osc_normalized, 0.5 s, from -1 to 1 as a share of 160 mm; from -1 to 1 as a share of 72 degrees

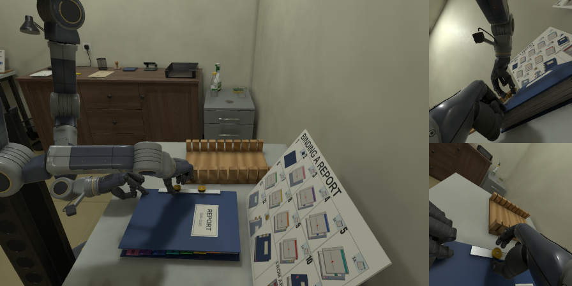R 428 -38 62, 6 13 -99, 40 91 15, 34, tips 15 22 124, 24 70 126, 7 71 125, -10 40 66, -21 39 60. L 323 -42 41, 81 9 -57, -57 -8 -82, 0, tips 21 -44 80, 17 -48 125, 6 -43 74, -10 -40 66, -22 -39 60. Base. Camera 519 -672 561, 4 88 -48, 100 -4 1

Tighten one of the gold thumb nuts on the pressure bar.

[0.007, -0.002, -0.010, 0.019, -0.007, 0.293, 0.72, 0.008, 0.088, -0.021, -0.005, -0.052, -0.013, -0.003, -0.051, -0.014, 0.001, -0.001, -0.016, -0.002, -0.001, -0.014, 0.002, 0.000, -0.001, 0.000, 0.000, 0.000, 1.00, 0.000, 0.000, 0.000, 0.000, 0.000, 0.000, 0.000, 0.000, 0.000, 0.000, 0.000, 0.000, 0.000, 0.000, 0.000, 0.000, 0.000, 0.000]
